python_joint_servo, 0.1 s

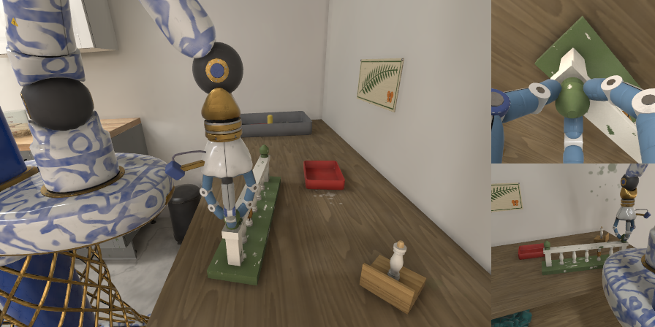R joints 44 23 33 130 -23 32 -90, 390 -88 133, 0 0 -100, -12 99 0, 24, tips 0 -20 146, 17 9 145, -18 11 146. Torso joints 582. Base. Camera 448 -472 391, -6 92 -38, 100 4 -6
arm.servo_j([0.763, 0.400, 0.567, 2.273, -0.406, 0.566, -1.570])
arm.gripper.move(0.024)
arm.move_thumb(0.000, -0.020, 0.146)
arm.move_index(0.017, 0.009, 0.145)
arm.move_middle(-0.018, 0.011, 0.146)
torso.move(0.582)
base.move(0.000, 0.000, 0.000)

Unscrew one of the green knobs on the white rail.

arm.servo_j([0.862, 0.436, 0.686, 2.270, -0.507, 0.592, -1.984])
arm.gripper.move(0.009)
arm.move_thumb(0.000, -0.008, 0.140)
arm.move_index(0.002, 0.001, 0.138)
arm.move_middle(-0.003, 0.001, 0.138)
